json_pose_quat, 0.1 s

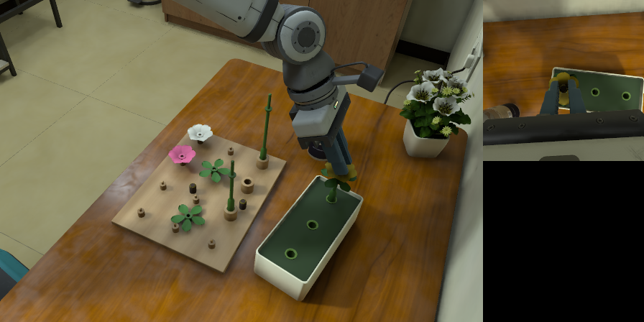R 675 513 147, 48 10 -87, 20 -98 0, 13. Camera 803 25 631, -38 58 -72, 81 58 4
{"arm": {"position": [0.675, 0.513, 0.147], "rotation": [0.027, -0.963, -0.096, -0.251], "gripper": 0.013}}

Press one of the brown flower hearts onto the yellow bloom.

{"arm": {"gripper": 0.030}}
